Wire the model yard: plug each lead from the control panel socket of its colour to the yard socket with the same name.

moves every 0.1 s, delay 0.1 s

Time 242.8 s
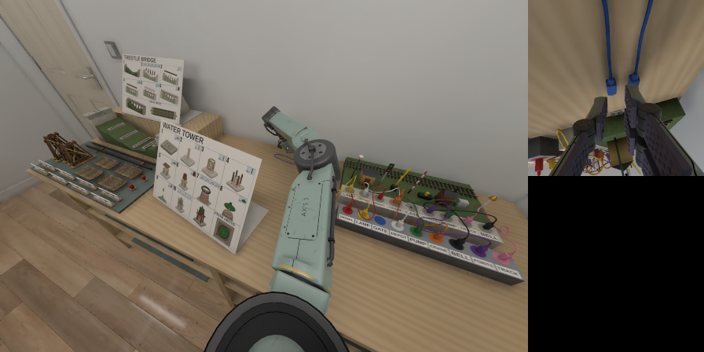C543 R550625402568570478552476582018e532569329

R503510498
R504507497500500500500
R505504497
R505503497500500500482
R504501498
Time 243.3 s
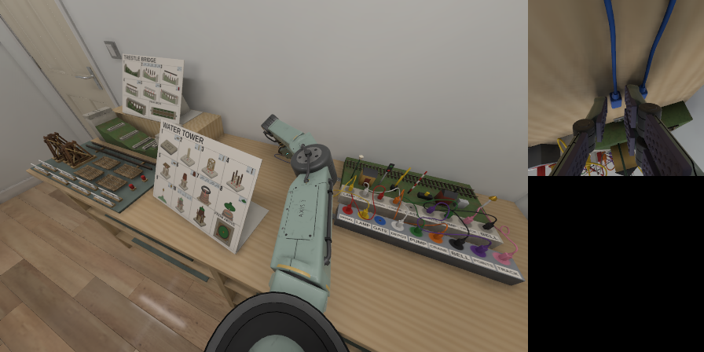C543 R551630401569568477552474581018e531572329

hold
hold
hold
hold
hold
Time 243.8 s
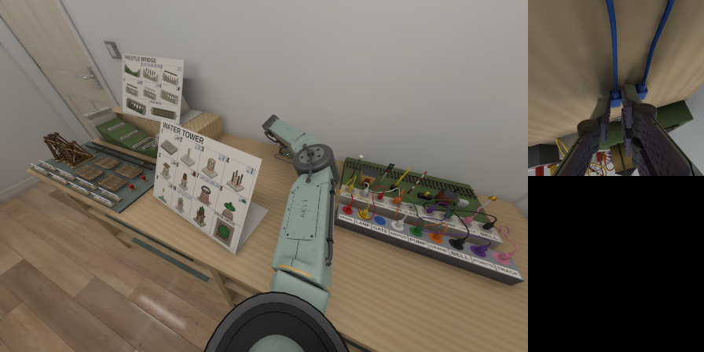C543 R552629401569568477552474581011e533572329

hold
hold
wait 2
R500499500
R500489500
R500473500
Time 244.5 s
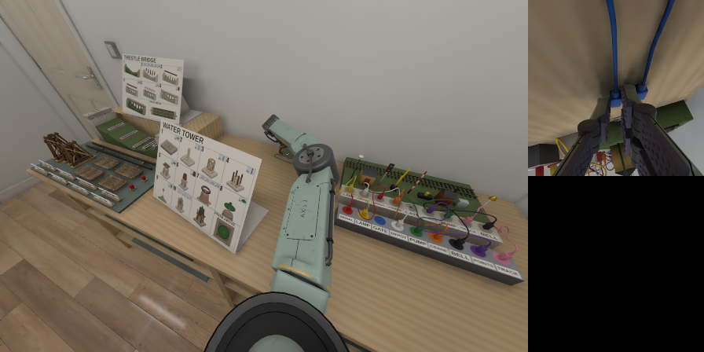C543 R552629401569568477552474581011e533572329

R500448500
R500431500
R500440499
R500463499
R500484500
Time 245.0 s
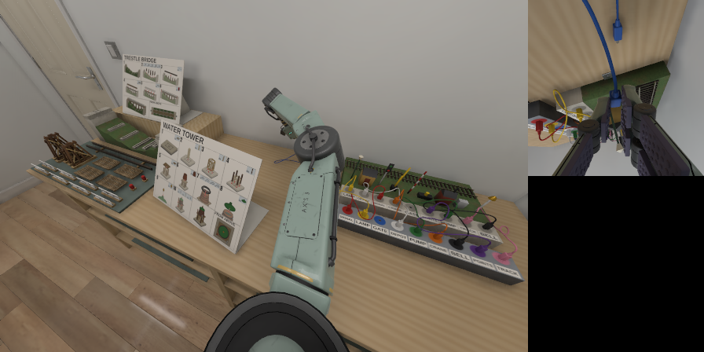C543 R552603401569569477552474581011e532560327

R500495500
hold
hold
hold
B499499500
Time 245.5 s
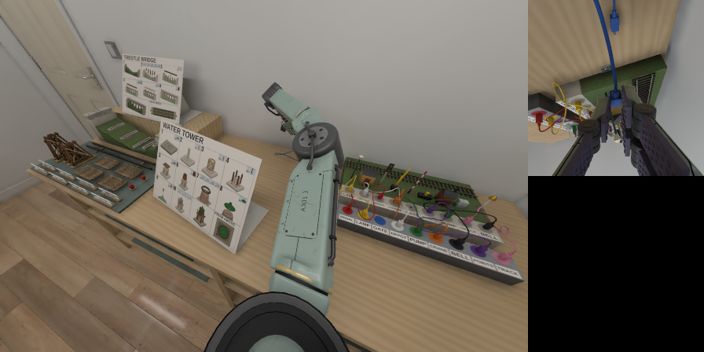C543 R552600401569568477552474581011e530558327

B499498501
B498498501
hold
hold
hold
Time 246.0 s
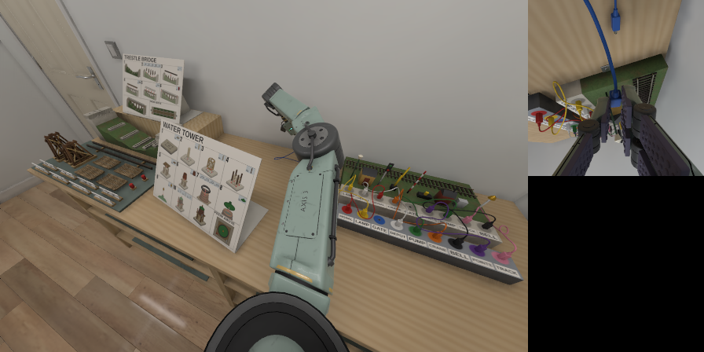C543 R552600401569568477552474581011e530558327

hold
hold
hold
hold
hold
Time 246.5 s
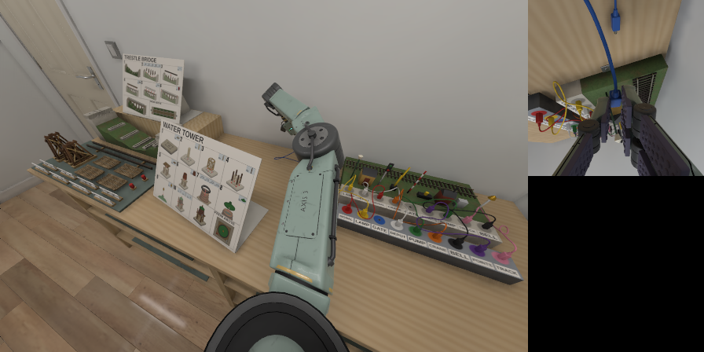C543 R552600401569568477552474581011e530558327

hold
hold
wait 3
R500498500
R500495499
R498495493501501502500
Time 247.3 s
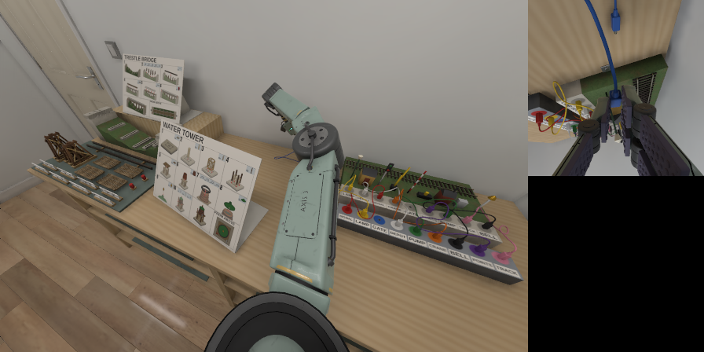C543 R552600401569568477552474581011e530558327

R496497485502503505500
R492499470504506511500
R487499457506509516500
R485498447508511519500
R483498441509512520500
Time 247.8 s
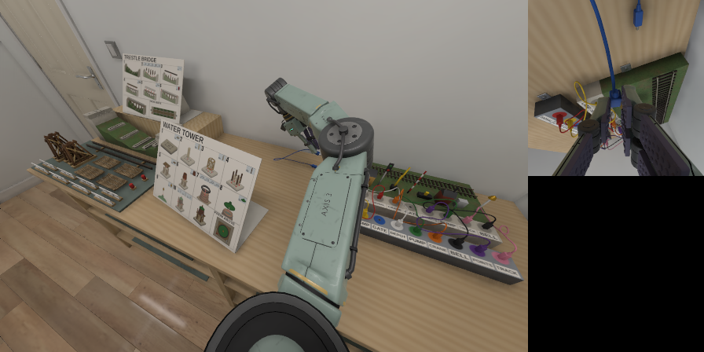C543 R549599390558578477561477576011e544551319

R483499440510513520500
R482499440511514520500
R482500439513514520500
R482500440513514518500
R482500441514515517500
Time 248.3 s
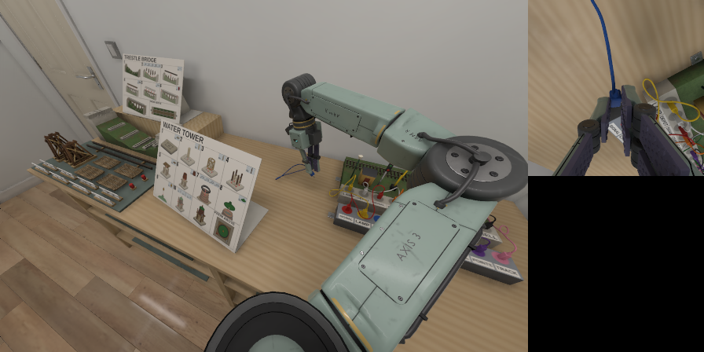C543 R540598359524596488581487557011e573547290

R481501440515515517500
R483501445515514515500
R484501451514512512500
R489501466509509508500
R494501482504505505500
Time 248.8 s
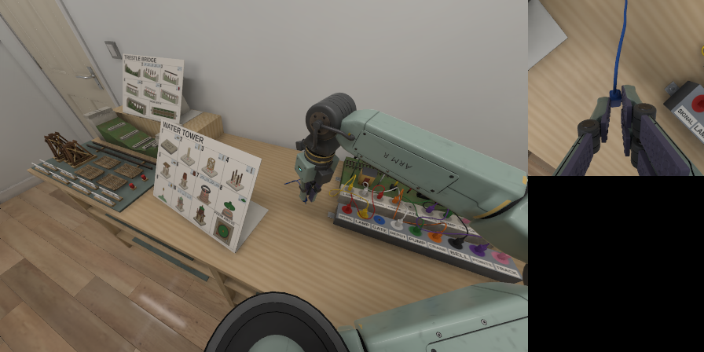C543 R531599330499599512594497533011e589553254

R497500493501502503500
R499500498
hold
hold
R500500500
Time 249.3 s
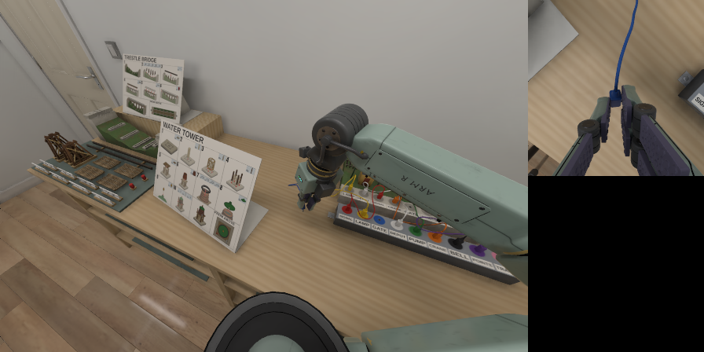C543 R529599325495599516596500528011e590555248

hold
B499500500
B492501499
B480503497
B465505495
B452507493
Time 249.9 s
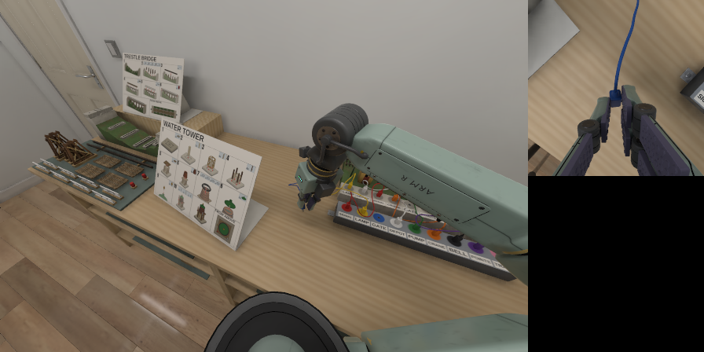C543 R529599325495599516596501528011e590555247

B442508492
B439508491
B440508492
B444508492
B452507493
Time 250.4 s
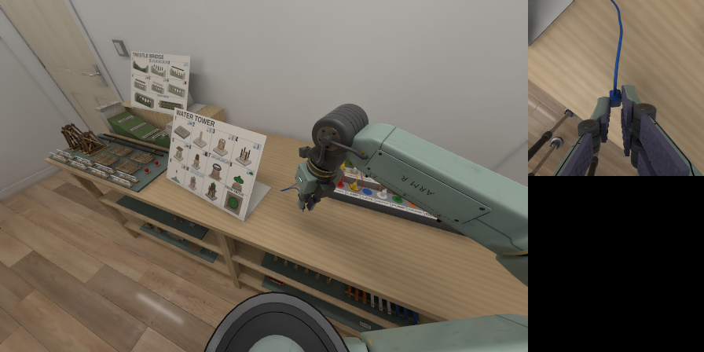C543 R529599325495598517596500528011e590556248

B464505495
B477503497
hold
hold
hold
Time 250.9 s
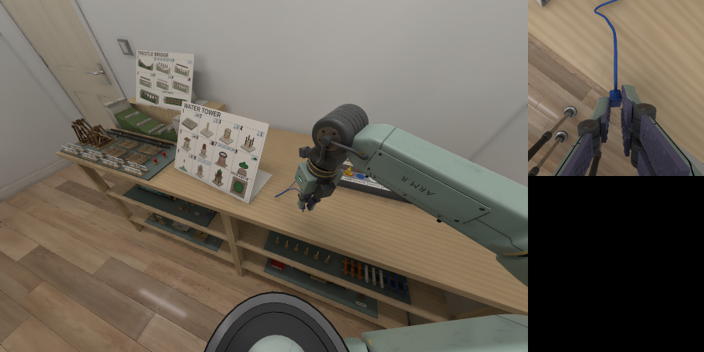C543 R530598325495598517596500528011e591556248

hold
hold
hold
hold
hold
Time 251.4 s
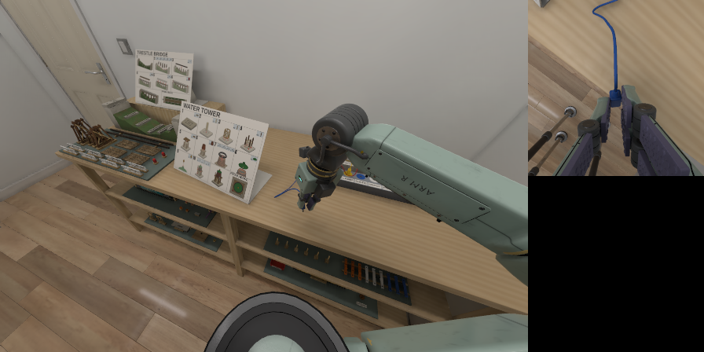C543 R529599325495599516596500528011e590555248

R504499498
R510498496501501500500
R524498491503503501500
R537499485505505501500
R547500480505506501500
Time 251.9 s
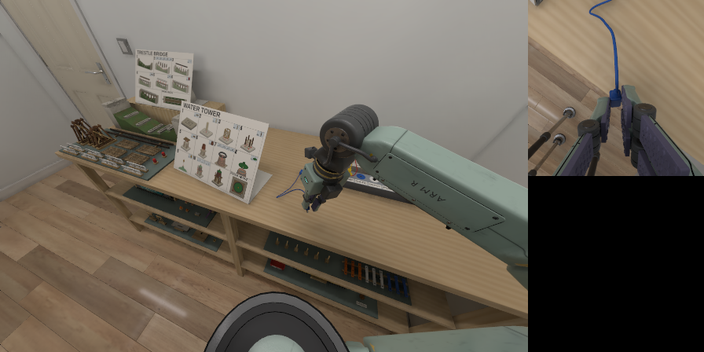C543 R534598323495598518596500527011e591558242

R553500478506507501500
R556500478506507501500
R557500477506507501500
R555500478506507500500
R554499478506508500500
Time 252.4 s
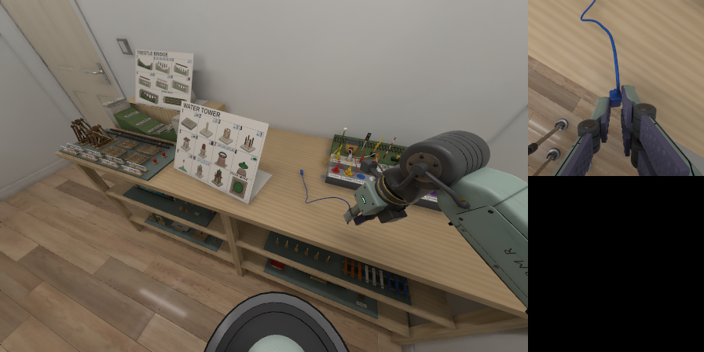C543 R561598312495595530599501515011e589573214

R555499478506508500500
R556500478507507500500
R554501480507507499500
R550500486506508499500
R537499504506508499500
